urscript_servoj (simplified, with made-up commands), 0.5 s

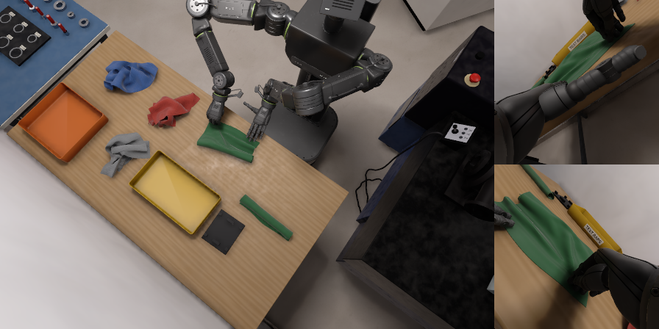R joints 94 73 -119 129 -152 46 -106, 469 -245 833, 14 3 -99, 97 19 14, 0, tips 11 46 102, 18 41 105, 3 37 105, -11 38 102, -23 40 92. L joints 106 -23 -131 111 55 -81 151, 377 -98 793, 21 2 -98, -97 -8 -21, 81, tips 103 -4 28, 22 -121 81, 4 -130 85, -15 -122 82, -34 -104 71. Torso joints 649. Base. Camera 874 176 2095, -24 -16 -96, -55 84 0
right: servoj([1.6390, 1.2688, -2.0779, 2.2507, -2.6592, 0.8078, -1.8469])
right: rq_move(255)
right: set_thumb([0.011, 0.046, 0.102])
right: set_index([0.018, 0.041, 0.105])
right: set_middle([0.003, 0.037, 0.105])
right: set_ring([-0.011, 0.038, 0.102])
right: set_little([-0.023, 0.040, 0.092])
left: servoj([1.8555, -0.4000, -2.2887, 1.9347, 0.9624, -1.4115, 2.6403])
left: rq_move(0)
left: set_thumb([0.103, -0.004, 0.028])
left: set_index([0.022, -0.121, 0.081])
left: set_middle([0.004, -0.130, 0.085])
left: set_ring([-0.015, -0.122, 0.082])
left: set_little([-0.034, -0.104, 0.071])
set_torso([0.649])
set_base([0.000, 0.000, 0.0000])

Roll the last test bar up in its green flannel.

right: servoj([1.7498, 1.3235, -2.0422, 2.2835, -2.4562, 0.8493, -2.0015])
right: rq_move(109)
right: set_thumb([0.013, 0.009, 0.105])
right: set_index([0.019, 0.072, 0.106])
right: set_middle([0.002, 0.073, 0.106])
right: set_ring([-0.012, 0.071, 0.103])
right: set_little([-0.024, 0.070, 0.093])
left: servoj([1.9277, -0.3260, -2.2234, 1.9446, 0.9978, -1.3931, 2.5429])
left: set_thumb([0.103, -0.003, 0.028])
left: set_middle([0.003, -0.129, 0.086])
left: set_little([-0.034, -0.103, 0.072])
